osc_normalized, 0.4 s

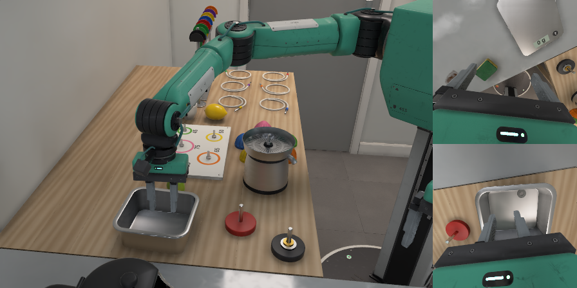R 788 -293 1002, 7 7 -100, 67 -74 0, 36. L 640 221 1129, 0 0 -100, 0 -100 0, 110. Camera 1179 288 1579, -59 -62 -52, -73 68 1

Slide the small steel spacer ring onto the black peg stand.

[0.159, -0.182, -0.059, 0.025, -0.031, -0.129, 0.35, 0.000, 0.000, 0.000, 0.000, 0.000, 0.000, -1.00]
